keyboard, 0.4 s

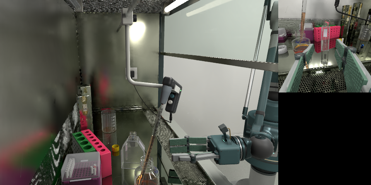R 139 387 649, -100 8 5, 5 0 100, 70. Camera 458, 0 23 97, 100 1 0

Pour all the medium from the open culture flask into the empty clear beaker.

> d66 r15 s6 q3 l2
